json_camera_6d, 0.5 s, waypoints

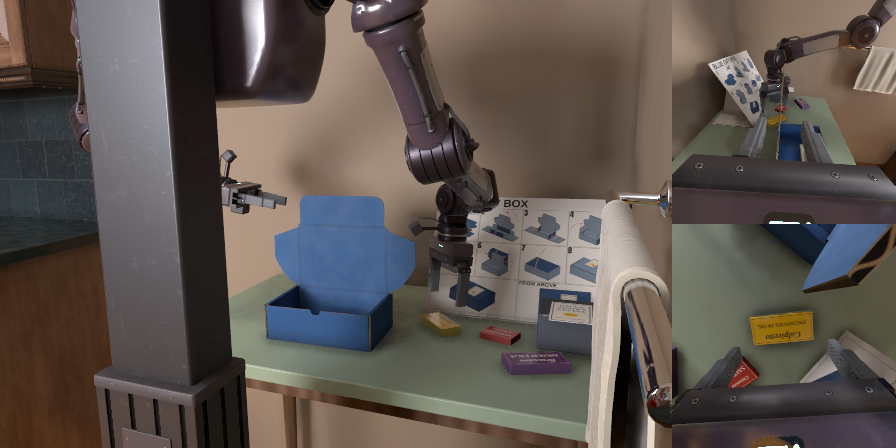R 245 153 1211, -6 99 14, -30 -15 94, 110. L -141 -52 1296, 92 21 -34, -37 17 -91, 44. Base. Camera 1226, -3 -98 -17
{"right": {"position": [0.245, 0.153, 1.211], "rotation": [-0.954, -0.009, -0.300, -0.295, -0.155, 0.943], "gripper": 0.110}, "left": {"position": [-0.141, -0.052, 1.296], "rotation": [0.132, -0.963, -0.234, -0.372, 0.171, -0.912], "gripper": 0.044}, "base": [0.000, 0.000, 0.000]}

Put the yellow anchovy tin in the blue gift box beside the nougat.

{"right": {"position": [0.244, 0.215, 1.222], "rotation": [-0.947, 0.000, -0.321, -0.317, -0.152, 0.936], "gripper": 0.110}, "left": {"position": [-0.142, -0.052, 1.296], "rotation": [0.132, -0.963, -0.234, -0.372, 0.171, -0.912], "gripper": 0.044}, "base": [0.000, 0.000, 0.000]}
